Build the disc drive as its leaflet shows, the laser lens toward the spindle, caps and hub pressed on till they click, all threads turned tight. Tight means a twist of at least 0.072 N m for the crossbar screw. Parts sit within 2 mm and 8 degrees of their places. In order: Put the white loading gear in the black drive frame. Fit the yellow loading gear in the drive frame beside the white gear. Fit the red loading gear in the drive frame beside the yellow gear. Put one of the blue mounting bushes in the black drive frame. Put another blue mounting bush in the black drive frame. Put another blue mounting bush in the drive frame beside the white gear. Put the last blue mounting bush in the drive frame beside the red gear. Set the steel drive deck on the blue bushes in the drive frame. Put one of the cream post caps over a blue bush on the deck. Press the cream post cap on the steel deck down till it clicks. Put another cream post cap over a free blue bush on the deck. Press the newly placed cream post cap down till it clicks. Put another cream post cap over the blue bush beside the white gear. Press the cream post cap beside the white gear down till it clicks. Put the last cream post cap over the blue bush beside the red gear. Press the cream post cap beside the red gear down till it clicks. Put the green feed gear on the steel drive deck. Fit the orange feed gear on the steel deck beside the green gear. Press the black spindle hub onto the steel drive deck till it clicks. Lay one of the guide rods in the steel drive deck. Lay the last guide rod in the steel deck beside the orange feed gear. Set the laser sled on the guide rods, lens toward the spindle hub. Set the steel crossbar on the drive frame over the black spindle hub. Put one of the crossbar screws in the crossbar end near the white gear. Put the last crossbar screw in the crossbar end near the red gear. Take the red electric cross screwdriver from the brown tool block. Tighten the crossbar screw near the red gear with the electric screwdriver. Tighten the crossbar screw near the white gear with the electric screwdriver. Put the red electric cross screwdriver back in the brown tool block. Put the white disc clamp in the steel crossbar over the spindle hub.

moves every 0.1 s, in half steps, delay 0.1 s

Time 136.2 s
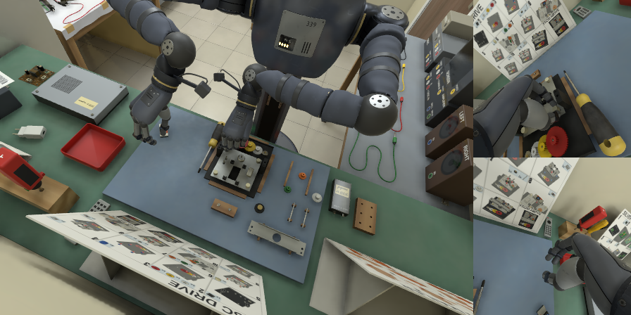C557 R461637350501600500429501430020t515530624i524564625m506565625r490540566l479539560e428580430 L510664364498600495538506592001t516464624i516441626m507455565r489458557l478459552e587601346

L500504500
L500502500
hold
hold
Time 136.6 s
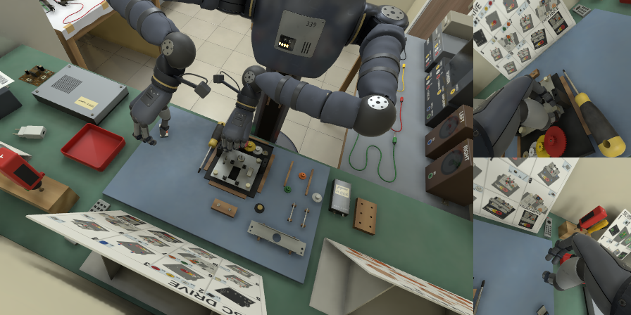C557 R461637350501600500429501430020t515530624i524564625m506565625r490540566l479539560e428580430 L510665364498600495538505592001t516464624i516441626m507455565r489458557l478459552e587602347

Lt501496499
Lt500499499i500502499
L500498500t500501500i500499500
Lt500502500i500498500
Lt500503500i500497500
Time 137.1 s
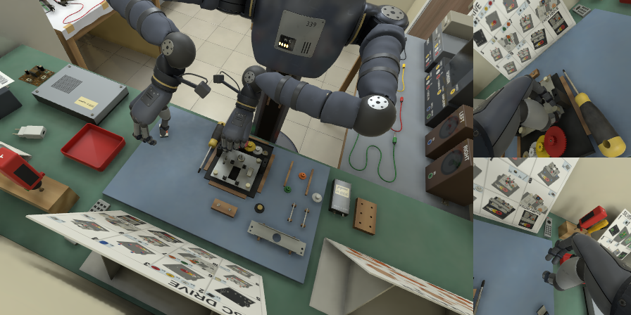C557 R461637350501600500429501430020t515530624i524564625m506565625r490540566l479539560e428580430 L510665364498600495538505592003t515465624i516440626m507455565r489458557l478459552e587602347

Lt500504500i499496500
Lt500511500i499490500m500500502r500500502l501502502
Lm500499504l500501503
Lm500501506r500501506l500500504
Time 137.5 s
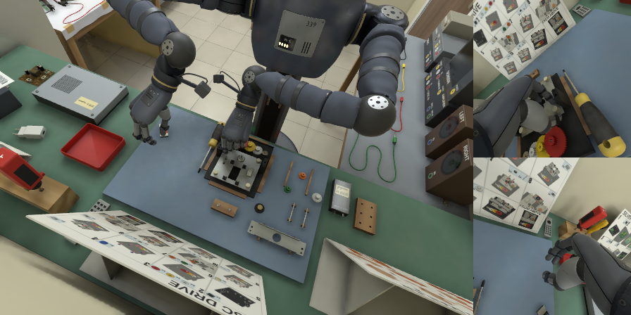C557 R461637350501600500429501430020t515530624i524564625m506565625r490540566l479539560e428580430 L510665364498600495538505592013t515473624i515433626m507455566r490458558l478460553e587602347

Lm500500504r500500504l500501503
Lr500500503l500500502
Lm500500502r500500502l500500502
Lr500500502l501500502
hold
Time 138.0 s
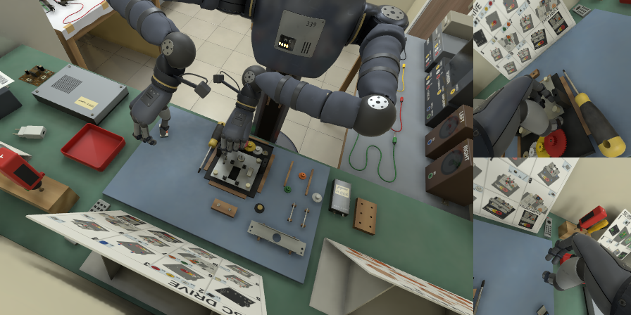C557 R461637350501600500429501430020t515530624i524564625m506565625r490540566l479539560e428580430 L510665364498600495538506592020t515477624i515429626m507456572r490459564l478460558e587602347

L500498500m499500502r500501501
L502488502502500502500r500501501l500501501
L505478505507500505500
L509480513514500508500m500500501
L512490520520500508500r500500501
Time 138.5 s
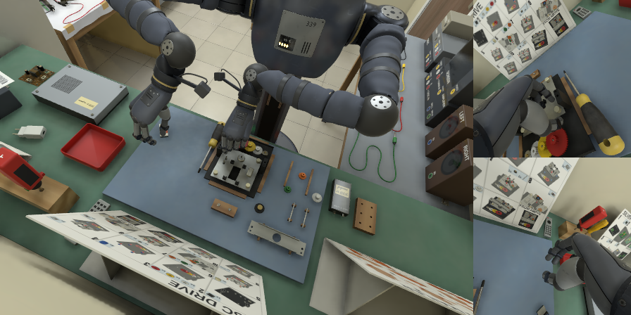C557 R461637350501600500429501430020t515530624i524564625m506565625r490540566l479539560e428580430 L510663364496600497538504593020t515477624i515428626m506456574r490460565l478461559e589601346

L512500522516500507500
L510508519507500505500e512508498
L504512509l501500500e504504499
L501514504e502506500
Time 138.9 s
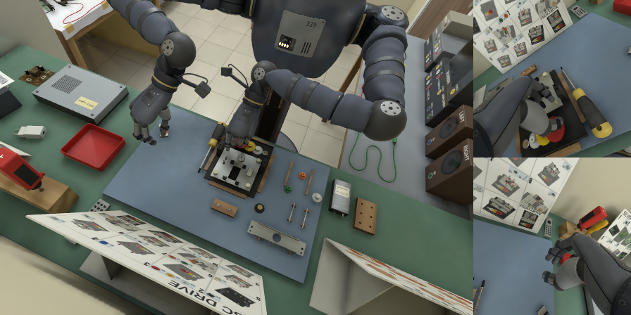C557 R461637350501600500429501430020t515530624i524564625m506565625r490540566l479539560e428580430 L512662369491599508538496593020t515477624i515428626m506456574r490460566l478461559e593603345

L500518502502500500500e502508500
L502524502
L502530502
L503536504
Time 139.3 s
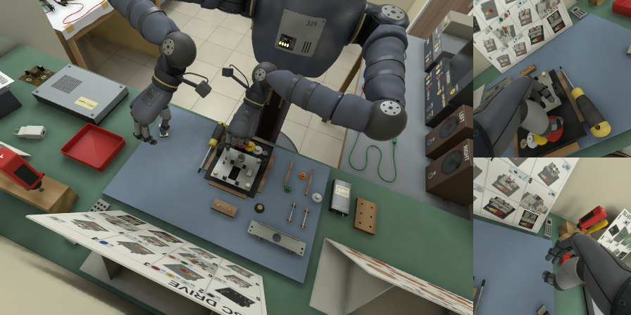C557 R462637350500600500429500430020t515530624i524564625m506565625r490540566l479539560e428580430 L512663369489599507537498593019t515477624i515430625m506456574r490460566l479461559e594603345

L503536504
Li500498501
Li500497502
hold
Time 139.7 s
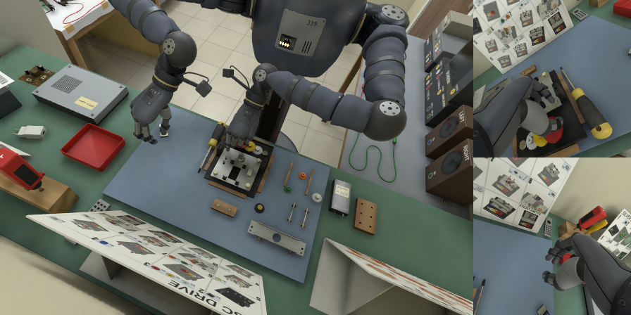C557 R462636350500600500429500430020t515530624i524564625m506565625r490540566l479539560e428580430 L512664369488599505537500593019t515477624i515431624m506456574r490460566l479461559e594604345

L503532506i500496502
L503524506
L501514506i500495502
L501504504i499496502
L500496502i499496502
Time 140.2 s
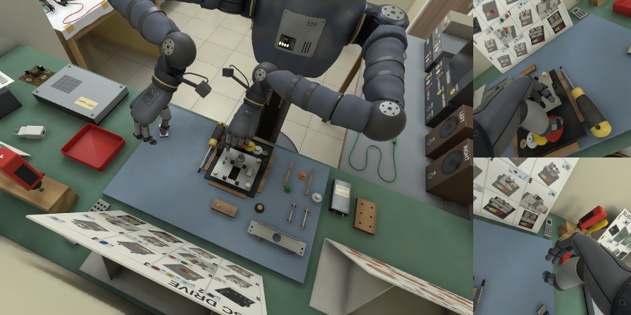C557 R461637350500600500429501430020t515530624i524564625m506565625r490540566l479539560e428580430 L512663369489599506537498593020t515477624i515429625m506456574r490460566l479461559e594604345

L500490500
L502482498i500499500
L511468492500502500500i500503499
L523458483498506498500e533466490
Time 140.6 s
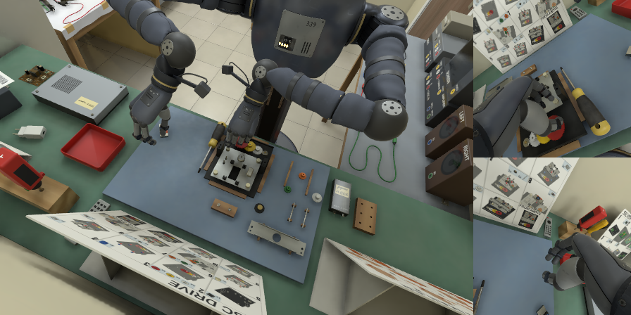C557 R461637350501600500429501430020t515530624i524564625m506565625r490540566l479539560e428580430 L513660369490599508538496592021t515477624i515425627m506456574r490460566l479461559e594603345

L546466465497510496500i500503499e559466489
L567480444495512497500e593474488
L581492436495512497500e613480493
L585498435495512497500e616486500
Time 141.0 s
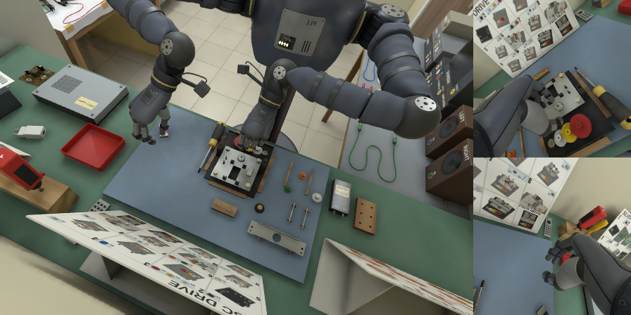C557 R461636350501600500429501430020t515530624i524564625m506565625r490540566l479539560e428579430 L524654360493600506545498590020t515477624i515429626m506456574r490460566l479461559e607596342

L583500435495514497500e616490510
L581500434495514497500e614488519
L581504434495512497500e609490528
L581510436495512497500e602494533
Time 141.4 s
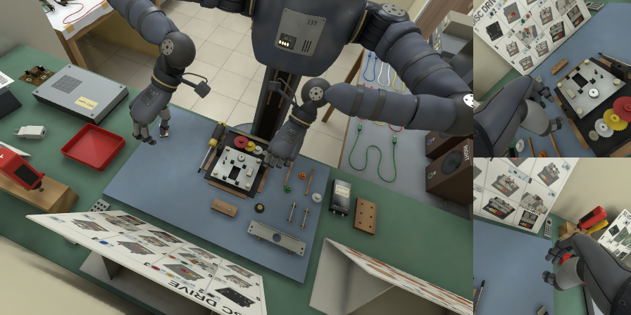C557 R461637350501600500429501430020t515530624i524564625m506565625r490540566l479539560e428579430 L542654345496600503553500585020t515477624i515429626m506456574r490460566l479461559e633593344

L571528444495512495500
L556546455495512495500
L534556473
L513550491498502500500
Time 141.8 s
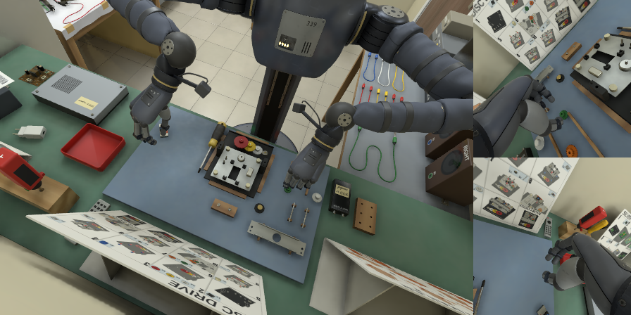C557 R461637350501600500429501430020t515530624i524564625m506565625r490540566l479539560e428580430 L556661333499600500560501580020t515477624i515429626m506456574r490460566l479461559e650595350

L502530500
L500510500500500500500
hold
hold
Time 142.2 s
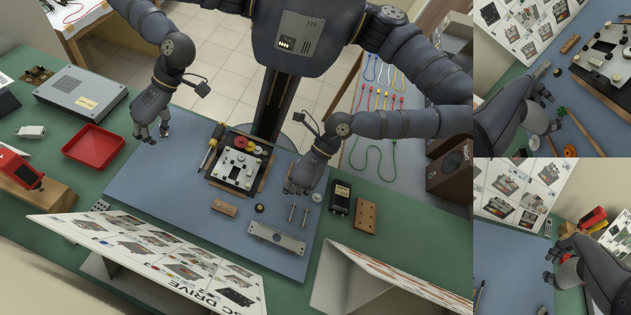C557 R461637350501600500429501430020t515530624i524564625m506565625r490540566l479539560e428580430 L557666333498600499561502579020t515477624i515429626m506456574r490460566l479461559e652599351

L498512502500500498500t500496500i500506500
L496522503
L498520500t500496500i500506500
L500510500498500500500t499496500i500506500
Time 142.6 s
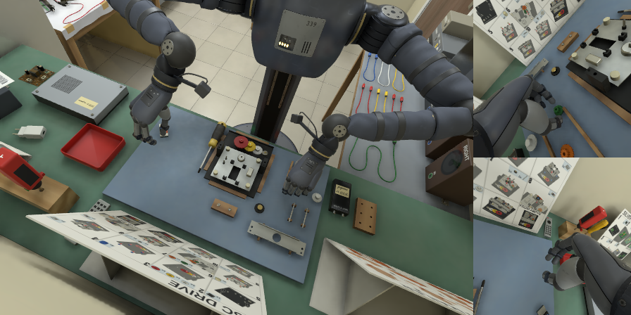C557 R461637350501600500429501430020t515530624i524564625m506565625r490540566l479539560e428580430 L557669333499600499561501579014t515474624i515434626m506456574r490460566l479461559e651600351

Li500506500
Lt500496500i501506500
L500500500t500496500i501506500
Lt500496500i501506500
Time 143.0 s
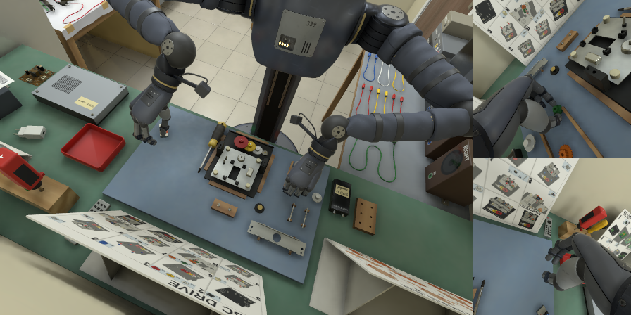C557 R461637350501600500429501430020t515530624i524564625m506565625r490540566l479539560e428580430 L557670333499600498561502579007t515470624i516440626m506456574r490460566l479461559e651601351

Lt500496500i500506500
Lt500496500i500506499
Lr500500499
Lt501493498i502508497m500500498r500500498l500499498
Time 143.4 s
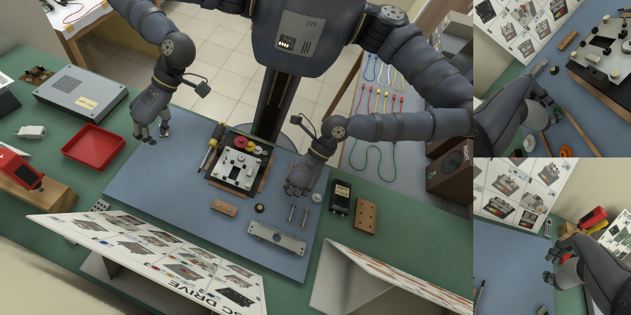C557 R461637350501600500429501430020t515530624i524564625m506565625r490540566l479539560e428580430 L557670333499600498561502579002t515468625i516445626m506456574r490460566l479461559e651601351

Lt501488496i502511495m500500497r500500497l501500497
Lm500500497r500500497l501500497
Lt502488496i502511496m500500497r500500497l501500497
L500492500t502489497i501510497m500500497r500500497
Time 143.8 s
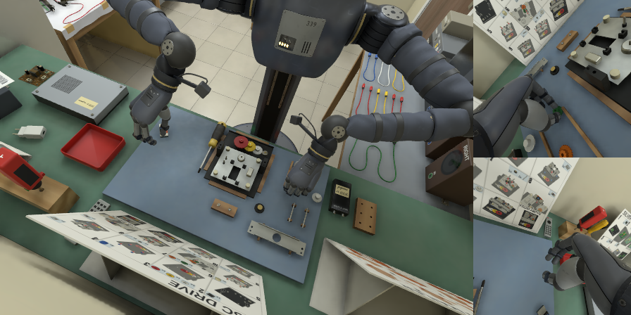C557 R461637350501600500429501430020t515530624i524564625m506565625r490540566l479539560e428580430 L557670333499600498561502579001t514467624i516446625m506456571r490460563l479461556e651601351

L500482500t502491497m500500497r500500497l500500498e498482498
L500462500500504500500t502492498i501510497m500500497r500500497l500500498
L494442503500510500500m500500497l500499498
L472432512500516500500i501509497m500500497r500499498
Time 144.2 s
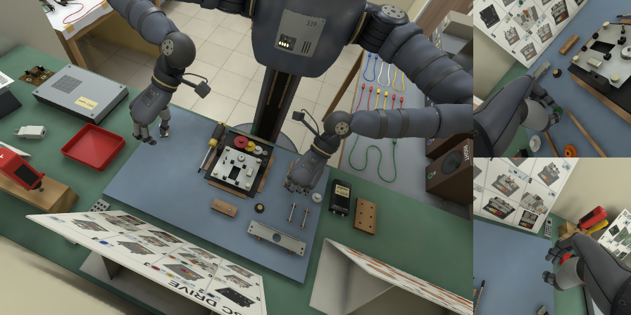C557 R461637350501600500429501430020t515530624i524564625m506565625r490540566l479539560e428580430 L556664333499600498563502578001t514467624i516446626m506456568r490460560l479461554e651597351

L445434523500522500500t502492498i501508497m500500497l500499499
L423454533500526500500r500499499l500499499e440472475
L410478540500526500500i501507498r500499499e419480471
L402492541500526500500
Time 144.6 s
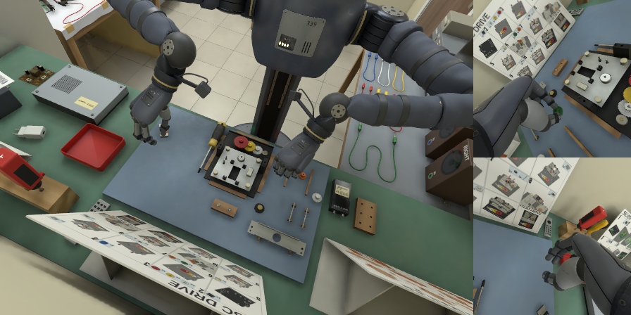C557 R461637350500600500429501430020t515530624i524564625m506565625r490540566l479539560e428580430 L544653339499600498575502566001t514467624i516446626m506456564r490459558l478459552e644590348

L402496541500526500500
L404502543500524500500m500500501
L404504543500524502500e408500489
L410512540500524502500
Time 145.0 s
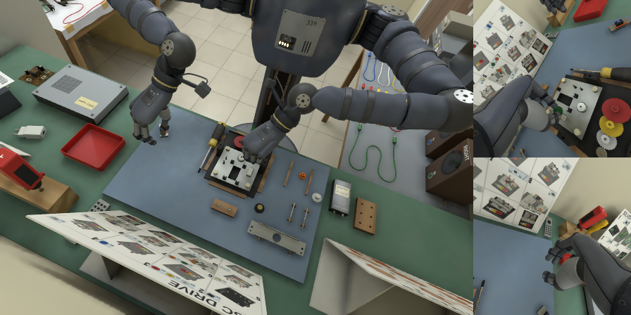C557 R461637350500600500429501430020t515530624i524564625m506565625r490540566l479539560e428580430 L522652348499600498586501551001t515467624i516445626m506456565r490458558l478459552e624590342

L421522533500522500500
L449532522500514500500
L478540510500506502500
L496526503
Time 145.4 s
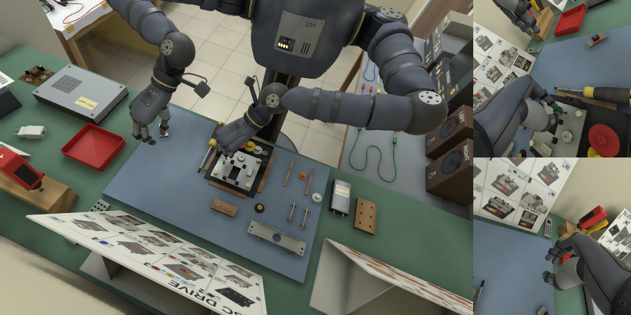C557 R461637350501600500429501430020t515530624i524564625m506565625r490540566l479539560e428580430 L508658355499600499592501539001t515467624i516445626m506456565r490458558l478459552e608592342

hold
L502500500
hold
hold
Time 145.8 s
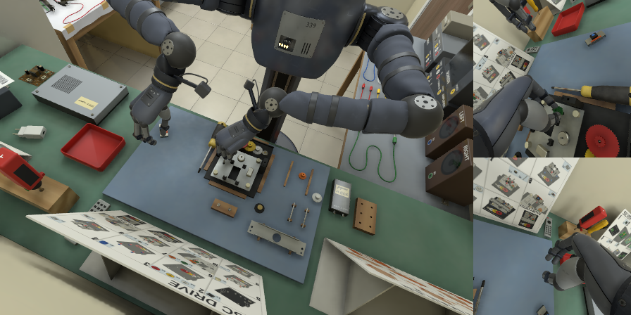C557 R461637350501600500429501430020t515530624i524564625m506565625r490540566l479539560e428580430 L508660355499600499592502538001t515467624i516445626m506456565r490458558l478459552e607595342

L502504500503500504500
L504506499506500509500
L504508499
L502508498
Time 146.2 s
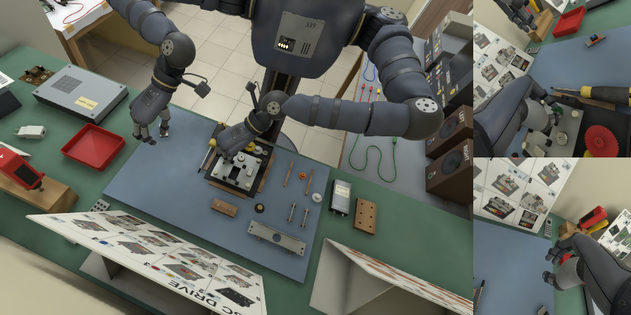C557 R461637350501600500429501430020t515530624i524564625m506565625r490540566l479539560e428581430 L508661355495600502592504539001t515467624i516445626m506456565r490458558l478459552e609597342

L498508500
L498508500
L500510500
L502510500
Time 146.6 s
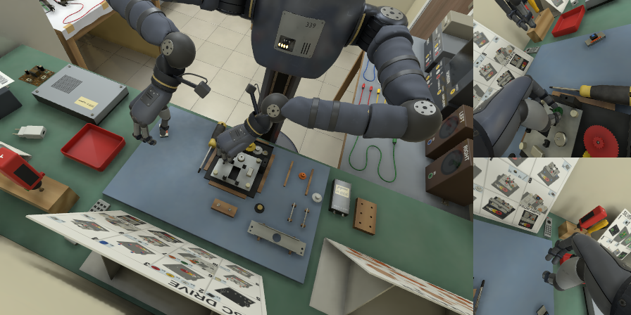C557 R461637350501600500429501430020t515530624i524564625m506565625r490540566l479539560e428581430 L508663355495600502592504538001t515467624i516446626m506456565r490458558l478459552e609599342

L502508500
L500506500
L500504500
hold
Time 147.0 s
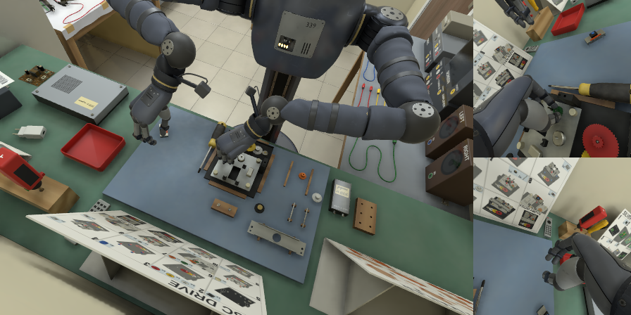C557 R461637350501600500429501430020t515530624i524564625m506565625r490540566l479539560e428580430 L508665355495600502592504539001t515467624i516446626m506456565r490458558l478459552e609600342

hold
Lt502494499i501506498l500500501
Lt500498500i500502500l500500501
Lt500501500i500499500l500500499
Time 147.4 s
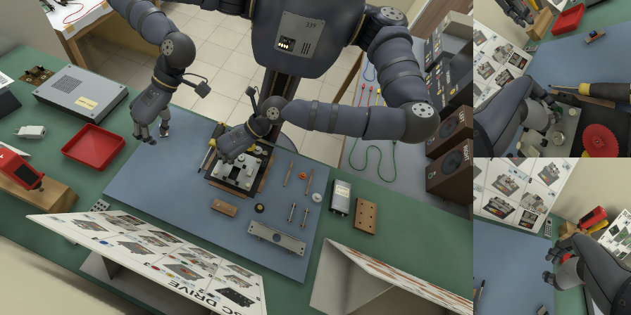C557 R461637350501600500429501430020t515530624i524564625m506565625r490540566l479539560e428580430 L508665355495600502592504539001t515467624i516446626m506456565r490458558l478459552e609600342

Lt500502500i500498500l500500499
Lt500503500i500497500
Lt500504500i499495500
Lt500511499i498485499m500500502r500500503l501502502
